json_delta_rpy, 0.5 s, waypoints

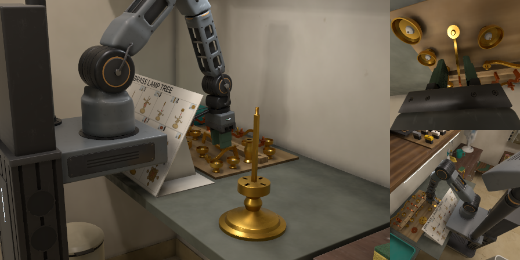R 446 19 75, 11 -1 -99, 2 100 -1, 34. Base. Camera -419 -1150 533, 53 80 -28, 84 -55 1

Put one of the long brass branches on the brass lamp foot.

{"arm": {"position": {"x": -1.9, "y": 3.0, "z": -46.5}, "rotation": {"roll": 0.2, "pitch": -0.1, "yaw": -3.3}}}
